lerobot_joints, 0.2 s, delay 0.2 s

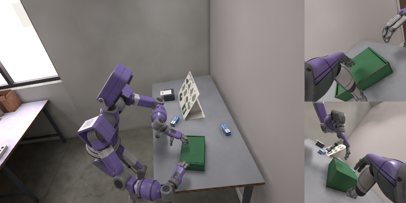R joints 45 22 -1 71 100 -79 -83, 533 -149 108, 22 65 -73, 23 69 68, 65, tips 15 7 124, 21 87 125, 4 87 125, -12 87 122. L joints 72 32 -72 120 15 -92 76, 481 47 127, 14 1 -99, -99 -3 -14, 96, tips 15 12 123, 21 -104 125, 4 -106 125, -12 -106 122. Torso joints 467. Base. Camera 729 -896 1226, -31 76 -58, 95 25 -17
{"right_j1.pos": 44.8, "right_j2.pos": 22.3, "right_j3.pos": -1.1, "right_j4.pos": 71.2, "right_j5.pos": 99.6, "right_j6.pos": -78.7, "right_j7.pos": -82.5, "right_grip.pos": 67, "right_thumb_x.pos": 15.0, "right_thumb_y.pos": 6.9, "right_thumb_z.pos": 124.3, "right_index_x.pos": 21.2, "right_index_y.pos": 86.6, "right_index_z.pos": 125.2, "right_middle_x.pos": 3.8, "right_middle_y.pos": 86.8, "right_middle_z.pos": 125.3, "right_ring_x.pos": -12.1, "right_ring_y.pos": 87.4, "right_ring_z.pos": 122.0, "left_j1.pos": 72.4, "left_j2.pos": 31.9, "left_j3.pos": -72.5, "left_j4.pos": 120.1, "left_j5.pos": 14.6, "left_j6.pos": -92.4, "left_j7.pos": 76.1, "left_grip.pos": 100, "left_thumb_x.pos": 15.2, "left_thumb_y.pos": 11.9, "left_thumb_z.pos": 123.1, "left_index_x.pos": 20.9, "left_index_y.pos": -103.7, "left_index_z.pos": 124.9, "left_middle_x.pos": 3.9, "left_middle_y.pos": -105.6, "left_middle_z.pos": 125.0, "left_ring_x.pos": -12.3, "left_ring_y.pos": -106.3, "left_ring_z.pos": 121.9, "t1.pos": 467.1, "forward.pos": 0.0, "left.pos": 0.0, "turn_left.pos": 0.0}

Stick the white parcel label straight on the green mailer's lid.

{"right_j1.pos": 44.5, "right_j2.pos": 22.4, "right_j3.pos": -1.0, "right_j4.pos": 71.6, "right_j5.pos": 99.7, "right_j6.pos": -78.7, "right_j7.pos": -82.4, "right_grip.pos": 68, "right_thumb_x.pos": 14.9, "right_thumb_y.pos": 6.8, "right_thumb_z.pos": 124.3, "right_index_x.pos": 21.3, "right_index_y.pos": 86.3, "right_index_z.pos": 125.3, "right_middle_x.pos": 3.9, "right_middle_y.pos": 86.6, "right_middle_z.pos": 125.3, "right_ring_x.pos": -12.0, "right_ring_y.pos": 87.5, "right_ring_z.pos": 122.1, "left_j1.pos": 72.4, "left_j2.pos": 32.0, "left_j3.pos": -72.5, "left_j4.pos": 120.3, "left_j5.pos": 14.5, "left_j6.pos": -92.5, "left_j7.pos": 76.2, "left_grip.pos": 100, "left_thumb_x.pos": 15.2, "left_thumb_y.pos": 11.0, "left_thumb_z.pos": 122.9, "left_index_x.pos": 21.0, "left_index_y.pos": -105.2, "left_index_z.pos": 125.1, "left_middle_x.pos": 3.9, "left_middle_y.pos": -105.7, "left_middle_z.pos": 124.9, "left_ring_x.pos": -12.4, "left_ring_y.pos": -105.9, "left_ring_z.pos": 121.6, "t1.pos": 467.1, "forward.pos": -21.5, "left.pos": 30.2, "turn_left.pos": 0.1}
